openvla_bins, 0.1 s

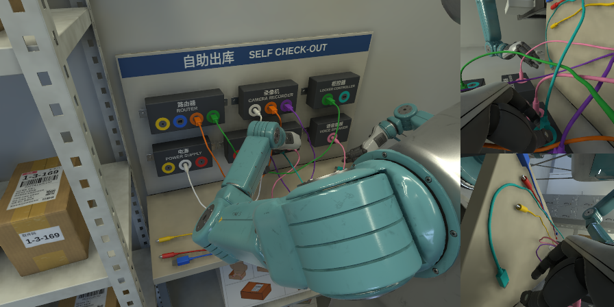R 406 13 1001, -61 36 71, -54 47 -70, 12, tips 15 28 124, 15 66 126, 6 43 74. L 158 -17 922, -15 16 98, -97 16 -18, 1, tips 19 -37 124, 16 -60 125, 7 -45 63. Base. Camera 625, -2 -84 -54

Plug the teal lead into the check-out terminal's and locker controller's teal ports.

128 128 129 128 128 128 32 128 128 128 128 128 128 128 128 128 128 128 128 128 128 128 0 128 128 128 128 128 128 128 128 128 128 128 128
